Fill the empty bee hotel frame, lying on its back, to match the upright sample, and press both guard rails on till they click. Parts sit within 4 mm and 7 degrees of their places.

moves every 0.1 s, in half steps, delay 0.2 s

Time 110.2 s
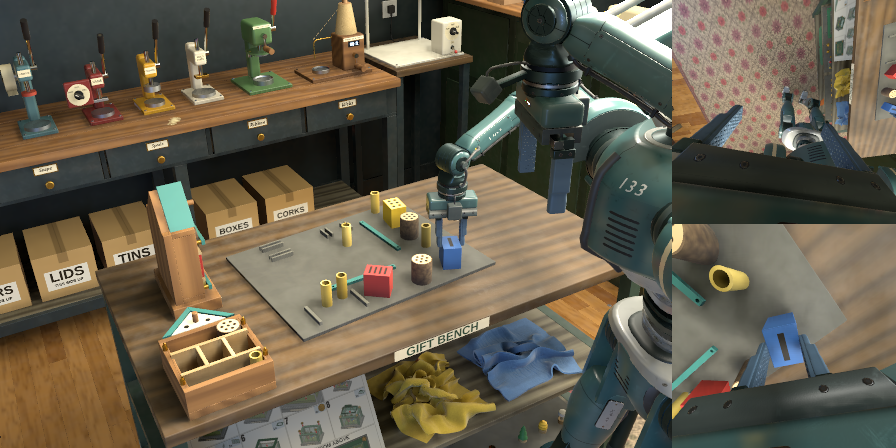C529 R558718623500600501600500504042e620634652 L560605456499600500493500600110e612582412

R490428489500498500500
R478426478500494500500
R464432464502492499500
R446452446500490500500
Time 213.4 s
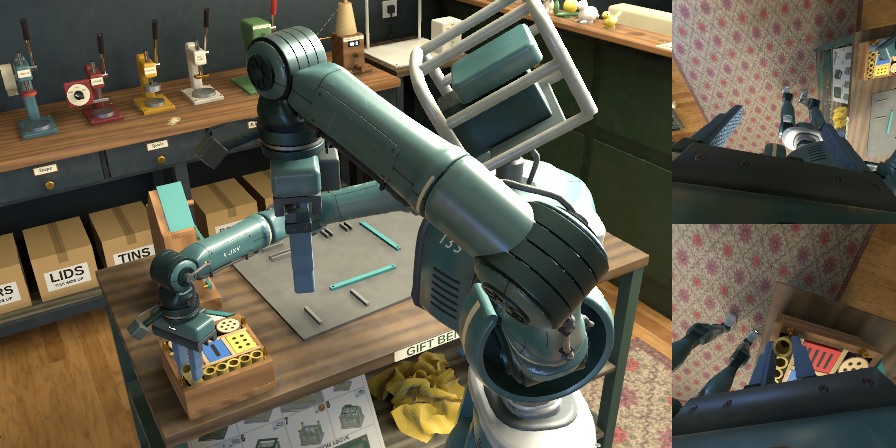C529 R424716507500600498416501555022e476663561 L486605419499600500492499600110e538582376

R492478497
R492466493
R496464491
R496470491
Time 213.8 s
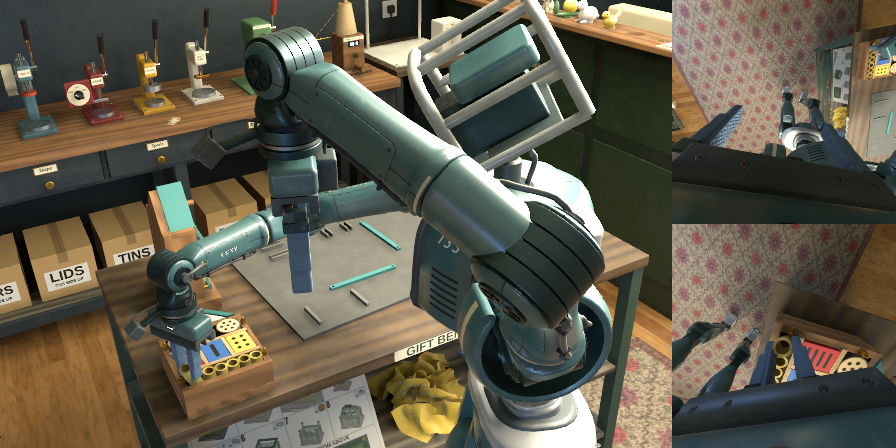C529 R423714506501600499416501555022e475661559 L485605419500600500492500600110e538582376

R496470496
R497472499
R500482500
hold
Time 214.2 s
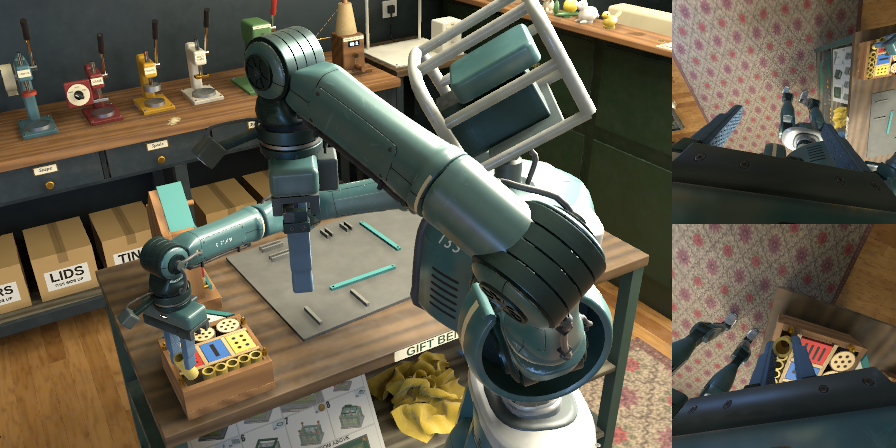C529 R422707505500600499416500555022e473658558 L485605419499600500492500600110e538582376

hold
hold
R508494516498500501500
R517488538496500502500
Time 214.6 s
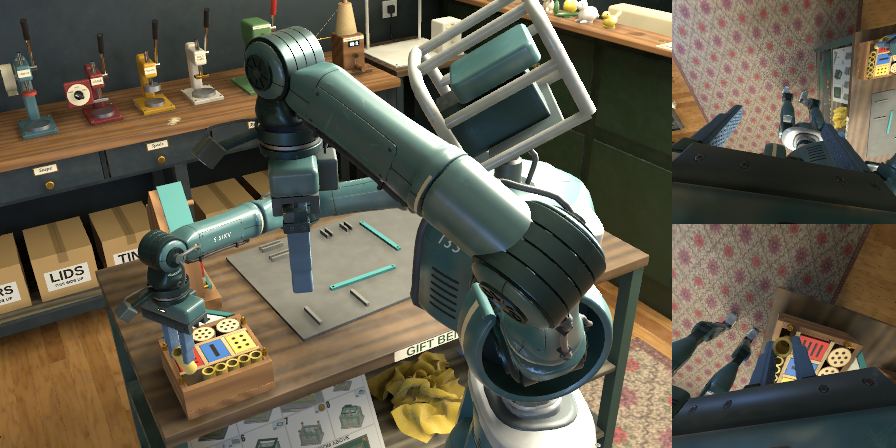C529 R422705505500600499416501555022e473658558 L485605419499600500492500600110e538582376

R525490564493500504500
R532496582491500504500
R538498593491500504500
R540500594489500505500
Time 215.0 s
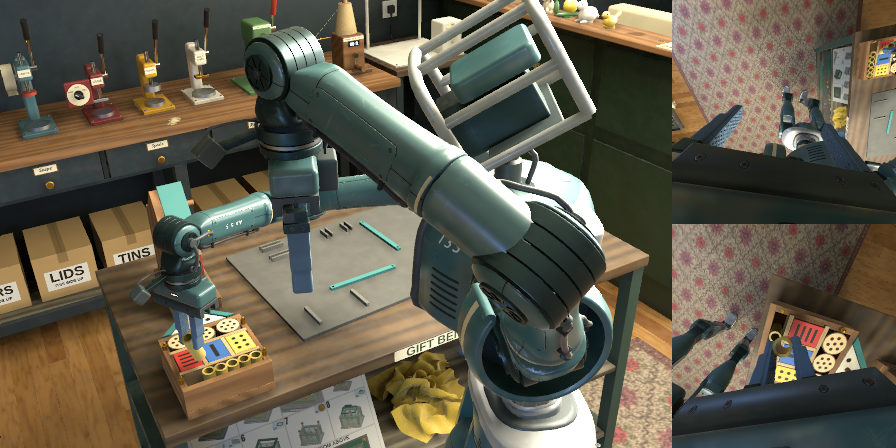C529 R427703517497600495416500555022e479659573 L485605419499600501492499600110e538582376

R541502596490500507500
R539502597490500507500
R539500597489500505500
R538500595489500505500
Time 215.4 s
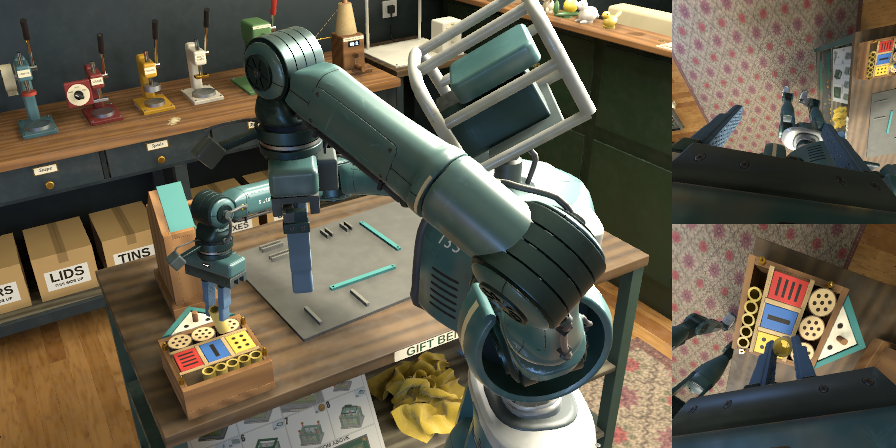C529 R436703538491599488416499555022e495658594 L485605419499600501492499600110e538582376

R538500595489500505500
R538500595489500505500
R539500597489500505500
R539502597490500507500
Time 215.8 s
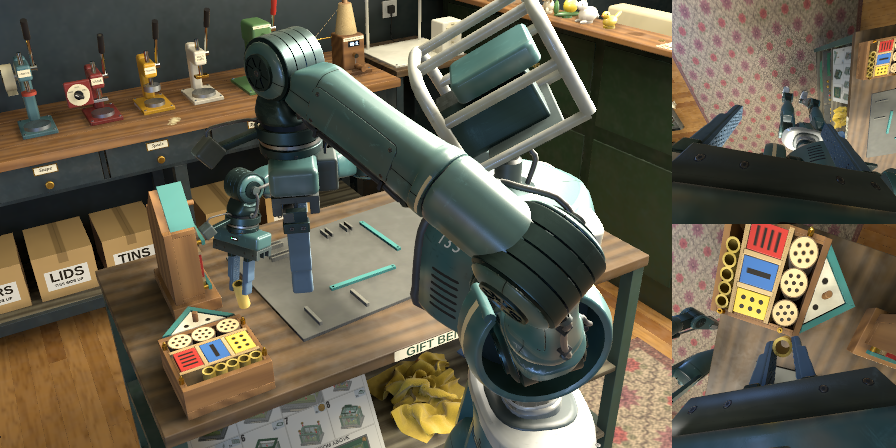C529 R446703562486597479416500555022e515653609 L485605419499600501492499600110e538582376

R538502595490500507500
R538502595489500505500
R538512595489500505500
R536528589492500506500
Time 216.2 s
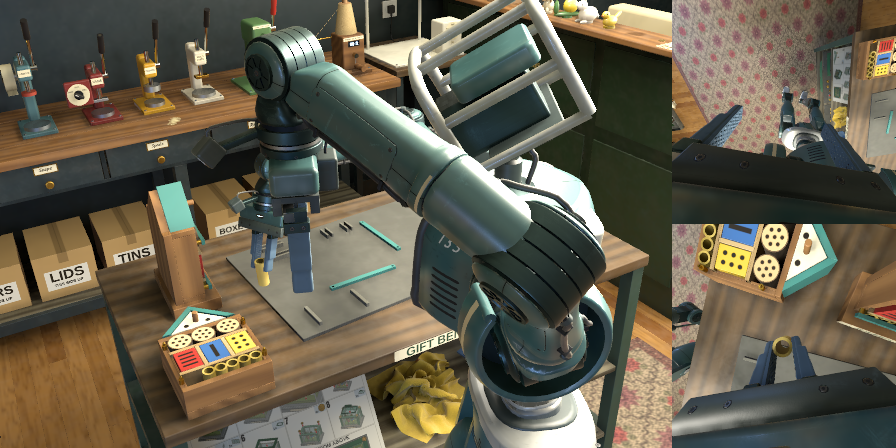C529 R453703580482594473416499554022e534641616 L485605419499600501492499600110e538582376

R528556569494500505500
R516576546495500503500
R507572523
R504554507
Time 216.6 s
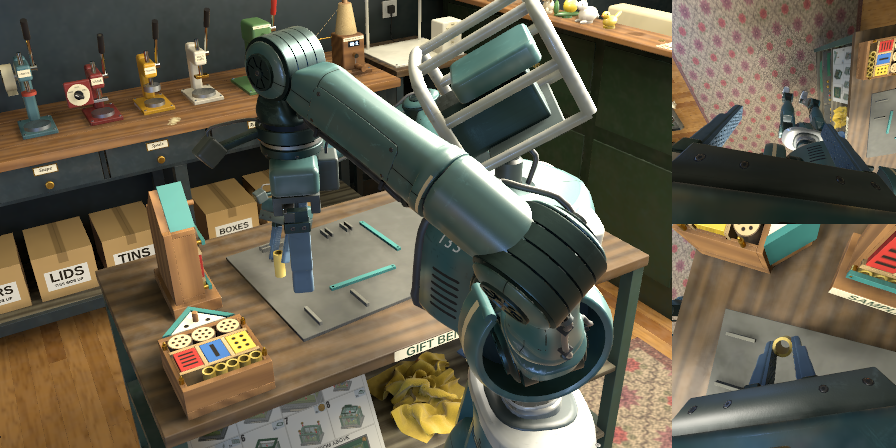C529 R460715596479592468416500554022e541636616 L485605419499600500492499600110e538582376

R503534501
R500522500
R499518498
R499516498500502500515
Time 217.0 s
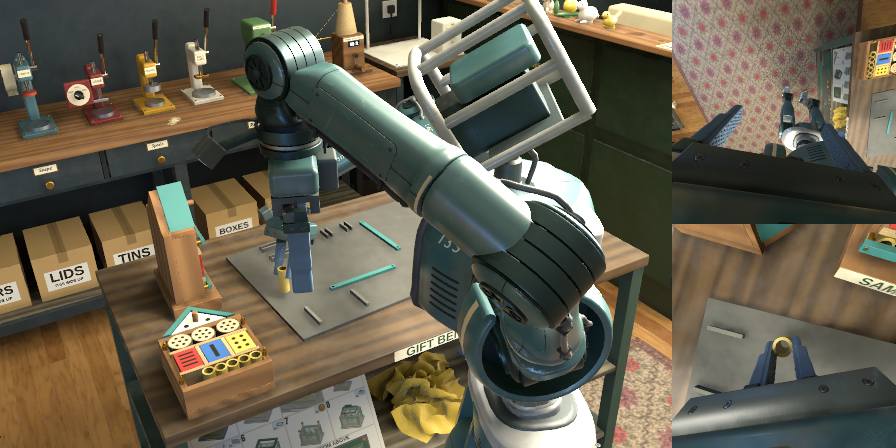C529 R460722597478592468416499554022e539638616 L485605419499600500492499600110e538582376

R500510500
R501502502500500500500
hold
hold
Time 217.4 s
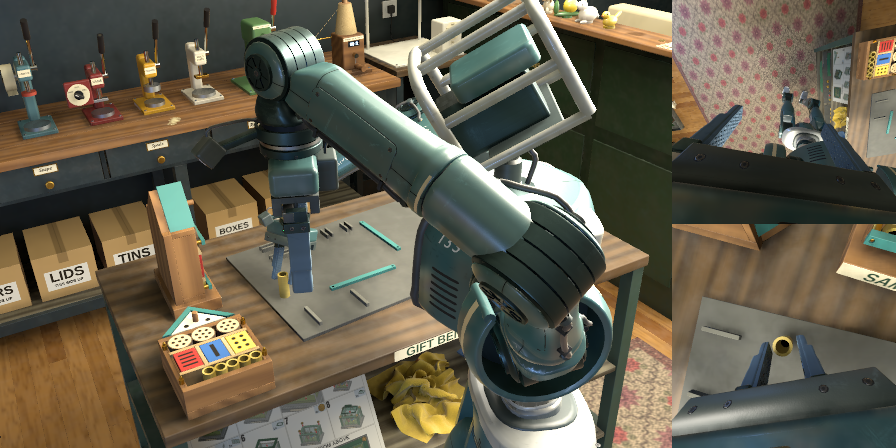C529 R460724597478592468416499555037e538639616 L485605419499600500492500600110e538582376

hold
R500498500
R500486500
R500472500502500499500
R502466499509500496500
R501468497515500490500
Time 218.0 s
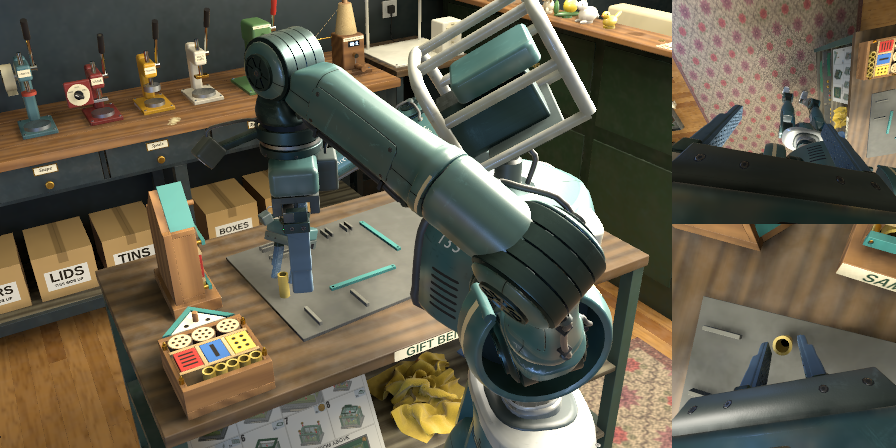C529 R460721597479592468416499555037e539638616 L485605419499600500492500600110e538582376

R500474500521500485500
R500480500527498482500
R498482501529498481500
R498482501529500481500
